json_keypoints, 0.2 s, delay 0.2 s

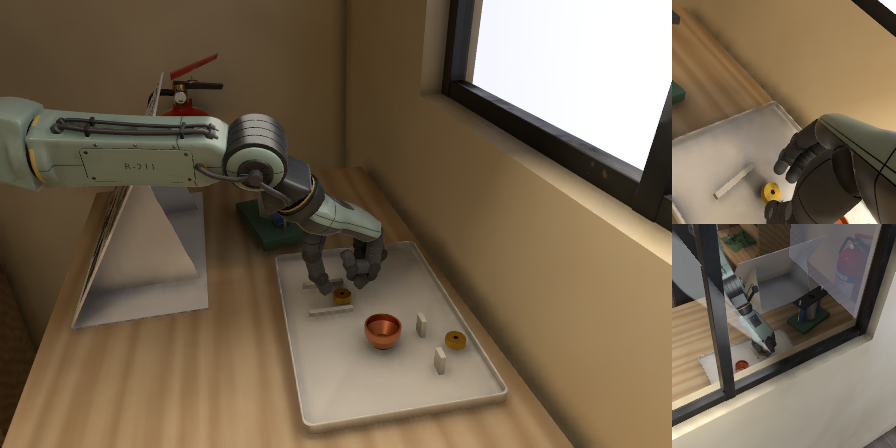R 748 -28 846, 0 -1 -100, 97 26 0, 33, tips 20 31 148, 30 82 149, 8 83 149, -13 48 79. Camera 590 -630 1289, 21 85 -49, 97 -24 0
{"arm": {"points": [748.1, -27.3, 966.5, 722.6, -34.8, 846.5, 773.4, -21.2, 846.4], "thumb": [19.9, 30.7, 148.0], "index": [30.4, 82.3, 149.5], "middle": [8.2, 82.5, 149.0], "ring": [-13.3, 48.2, 78.7]}}

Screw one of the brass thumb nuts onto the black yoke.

{"arm": {"points": [748.2, -26.4, 963.5, 720.9, -34.5, 843.5, 775.9, -19.8, 843.5], "thumb": [19.3, 28.0, 149.1], "index": [30.8, 83.9, 149.9], "middle": [8.2, 83.7, 149.7], "ring": [-13.3, 48.9, 79.9]}}
